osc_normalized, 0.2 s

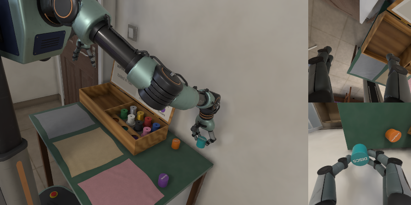R 384 -656 143, 19 -9 -98, 39 92 -1, 34, tips 0 -26 145, 12 26 146, -12 23 146. L 559 187 258, 0 0 -100, 0 -100 0, 126, tips 0 75 145, 12 -74 147, -12 -74 147. Base. Camera -405 -691 736, 81 31 -50, 42 -90 13

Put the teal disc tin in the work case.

[-0.020, 0.261, 0.028, 0.013, 0.002, -0.024, 0.70, 0.000, 0.000, 0.000, 0.000, 0.000, 0.000, 0.000, 0.000, 0.000, 0.000, 0.000, 0.000, 0.000, 0.000, 0.000, -1.00, 0.000, 0.000, 0.000, 0.000, 0.000, 0.000, 0.000, 0.000, 0.000, 0.000, 0.000, 0.000]
